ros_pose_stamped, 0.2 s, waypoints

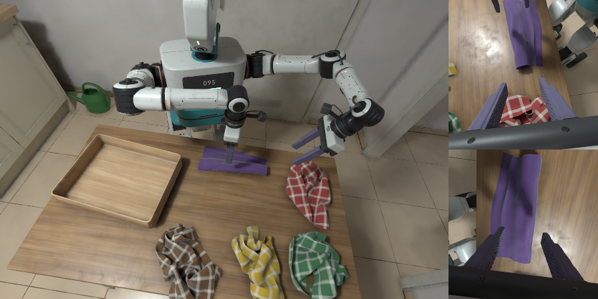R 402 23 107, 0 -1 -100, 91 -41 0, 70. L 495 240 157, -19 -43 -88, -91 41 0, 60. Base. Camera 870 -169 800, -56 20 -80, 26 96 6
right_pose: {position: {x: 0.4020, y: 0.0233, z: 0.1074}, orientation: {x: 0.839, y: 0.544, z: -0.001, w: 0.002}}
right_gripper: {position: 0.0700}
left_pose: {position: {x: 0.4953, y: 0.2400, z: 0.1570}, orientation: {x: 0.527, y: -0.815, z: 0.130, w: 0.203}}
left_gripper: {position: 0.0604}
base: {forward: 0.0000, left: 0.0000, turn_left: 0.000}

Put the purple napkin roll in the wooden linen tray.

right_pose: {position: {x: 0.4121, y: 0.0413, z: 0.0774}, orientation: {x: 0.839, y: 0.544, z: -0.001, w: 0.002}}
right_gripper: {position: 0.0730}
left_pose: {position: {x: 0.4959, y: 0.2399, z: 0.1577}, orientation: {x: 0.527, y: -0.815, z: 0.131, w: 0.203}}
